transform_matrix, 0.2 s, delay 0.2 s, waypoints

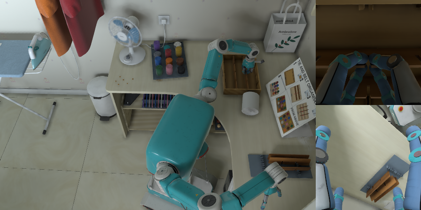R 480 -144 294, 0 0 -100, -21 98 0, 126, tips 0 -73 123, 72 0 123, 0 72 123, -72 0 123. L 194 759 55, -1 -1 -100, 91 -42 -1, 8, tips 0 10 123, 10 0 123, 0 -11 123, -11 0 124. Base. Camera 317 -710 1621, -30 50 -81, 90 43 -7
right matrix: -0.977 -0.213 -0.003 0.480 -0.212 0.977 -0.002 -0.144 0.003 -0.002 -1.000 0.294; gripper: 0.126; thumb: 0.000 -0.073 0.123; index: 0.072 0.000 0.123; middle: 0.000 0.072 0.123; ring: -0.072 0.000 0.123
left matrix: 0.416 0.909 -0.013 0.194 0.909 -0.416 -0.007 0.759 -0.012 -0.009 -1.000 0.055; gripper: 0.008; thumb: 0.000 0.010 0.123; index: 0.010 0.000 0.123; middle: 0.000 -0.011 0.123; ring: -0.011 0.000 0.124
base: 0.000 0.000 0.000

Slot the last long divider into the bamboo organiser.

right matrix: -0.977 -0.213 0.002 0.480 -0.213 0.977 0.003 -0.144 -0.002 0.003 -1.000 0.294
left matrix: 0.407 0.913 -0.009 0.194 0.913 -0.407 0.001 0.759 -0.003 -0.009 -1.000 0.055; gripper: 0.022; thumb: 0.000 0.017 0.123; index: 0.017 0.000 0.122; middle: 0.000 -0.018 0.123; ring: -0.018 0.000 0.123
